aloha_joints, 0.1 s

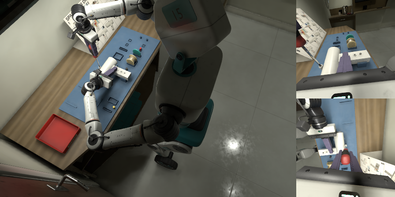R joints 110 2 -107 44 -65 93 -32, 587 -56 221, 1 0 -100, 95 -32 0, 29. L joints 64 30 -79 83 -54 45 -70, 484 -74 84, -6 -89 -44, -100 7 0, 0. Torso joints 328. Base. Camera 21 482 1091, 17 -40 -90, -92 -39 0
[1.120, 0.525, -1.385, 1.449, -0.944, 0.789, -1.220, 0.00, 1.915, 0.035, -1.866, 0.762, -1.135, 1.630, -0.555, 0.23, 0.328, 0.000, 0.000, 0.000]

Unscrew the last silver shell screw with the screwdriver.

[1.123, 0.525, -1.390, 1.447, -0.948, 0.792, -1.215, 0.00, 1.901, 0.046, -1.833, 0.775, -1.168, 1.636, -1.060, 0.00, 0.327, 0.000, 0.000, 0.000]
